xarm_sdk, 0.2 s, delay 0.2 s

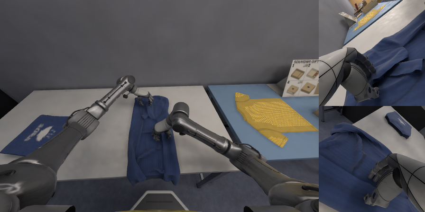R 456 -21 34, 1 -14 -99, -3 99 -14, 40, tips 14 23 134, 25 79 136, 6 79 135, -12 80 131. L 733 103 40, 1 -9 -100, -11 99 -9, 39, tips 14 -23 134, 25 -78 135, 6 -78 135, -11 -78 131. Base. Head 0 46. Camera 137 0 645, 69 0 -72, 0 -100 0
right.set_servo_cartesian([455.6, -20.6, 33.6, -172.2, 0.1, -178.1])
right.set_gripper_position(330)
right.move_thumb(13.9, 22.5, 134.3)
right.move_index(24.9, 78.9, 135.5)
right.move_middle(6.5, 79.0, 135.3)
right.move_ring(-11.5, 79.6, 131.2)
left.set_servo_cartesian([732.5, 103.4, 40.1, -175.1, -0.1, -173.7])
left.set_gripper_position(317)
left.move_thumb(14.1, -23.2, 133.8)
left.move_index(24.7, -78.0, 135.2)
left.move_middle(6.1, -78.2, 135.4)
left.move_ring(-11.2, -78.0, 131.1)
base.move(0.0, 0.0, 0.0)
head.move(0.1, 46.1)

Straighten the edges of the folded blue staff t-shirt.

right.set_servo_cartesian([462.6, -24.9, 61.6, -172.8, 0.2, -180.6])
right.move_thumb(14.2, 22.1, 134.2)
right.move_index(25.0, 79.2, 135.5)
right.move_middle(6.5, 78.8, 135.3)
right.move_ring(-11.5, 79.7, 131.1)
left.set_servo_cartesian([734.5, 107.7, 67.0, -175.6, 0.0, -170.7])
left.set_gripper_position(318)
left.move_thumb(14.4, -23.3, 133.9)
left.move_index(24.6, -78.6, 135.3)
left.move_middle(6.1, -78.1, 135.5)
left.move_ring(-11.2, -78.1, 131.0)
base.move(0.2, 0.0, 0.0)
head.move(0.2, 46.1)
